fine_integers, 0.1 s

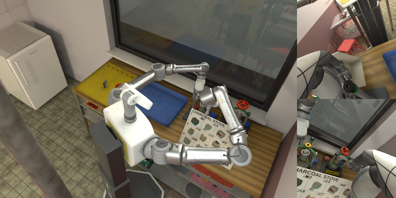R 533 -180 1254, 0 0 -100, 100 0 0, 104, tips 9 -10 133, 25 112 135, 6 113 135, -11 113 131. L 696 101 1037, 0 0 -100, 77 64 0, 31, tips 15 -27 134, 26 -74 136, 7 -74 135, -11 -44 71. Base. Camera -335 -732 2407, 39 55 -74, 81 -58 -1
53317,-17987,125414,-22197,-22199,12,10370,876,-999,13306,2486,11226,13492,649,11268,13534,-1135,11309,13134,69578,10142,103734,13325,28431,72,3068,1476,-2743,13416,2583,-7423,13566,717,-7440,13504,-1090,-4382,7096,0,0,0

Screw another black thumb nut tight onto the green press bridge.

53304,-17933,125438,-22209,-22210,46,10370,877,-993,13308,2491,11221,13493,655,11266,13535,-1140,11305,13136,69618,10243,103774,8260,30270,88,3056,1520,-2721,13422,2584,-7398,13563,714,-7447,13501,-1089,-4393,7063,10,-1,-4
